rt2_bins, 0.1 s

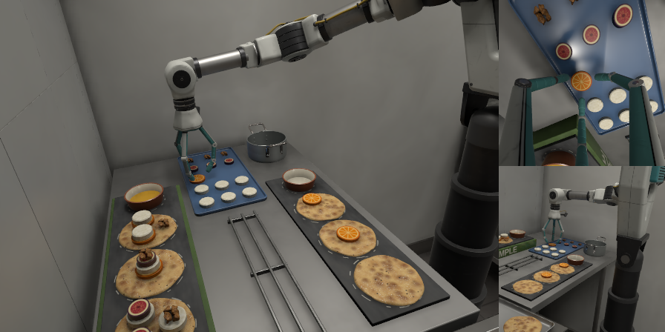R 614 -462 35, 0 0 -100, -47 88 0, 60, tips 0 -36 199, 32 18 200, -31 18 199. Base. Camera 757 447 499, -30 -84 -45, -93 37 -7

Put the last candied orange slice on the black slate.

0 128 128 123 128 128 128 167 128 128 128 128 128 128 128 128 128 128 128 128
